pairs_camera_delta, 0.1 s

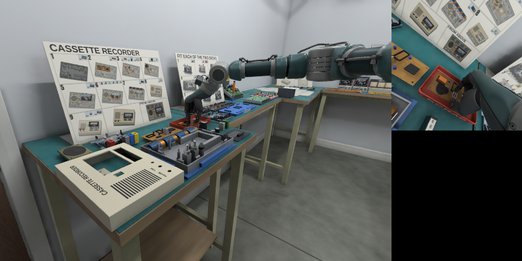R -11 -46 793, -3 94 33, -80 -23 56, 11, tips 15 29 124, 15 65 126, 7 45 66, -10 43 59, -22 41 53. Base. Camera 253, 3 -94 -34

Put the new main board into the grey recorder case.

position x=-1 y=-9 z=-4 grip=-2 thumb thumb_x=+0 thumb_y=+0 thumb_z=+0 index index_x=+0 index_y=-1 index_z=-1 middle middle_x=-1 middle_y=-1 middle_z=+6 ring ring_x=+0 ring_y=-1 ring_z=+4 little little_x=+0 little_y=-1 little_z=+3 | base forward=+0 left=+0 turn_left=+0.0
